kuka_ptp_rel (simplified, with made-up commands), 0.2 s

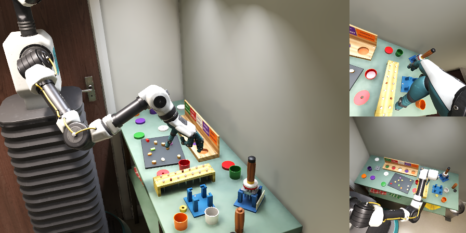R joints 24 42 94 36 -89 19, 498 -476 193, -12 9 -99, 95 -29 -14, 96, tips 15 -12 123, 24 105 124, 6 106 125, -10 40 67, -21 39 60. Torso joints 443. Base. Camera 230 -1522 873, 20 87 -46, 97 -25 -6

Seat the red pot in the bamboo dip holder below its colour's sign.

PTP_REL {A1 -0.75, A2 -6.75, A3 0.25, A4 -9.39, A5 1.18, A6 1.73}
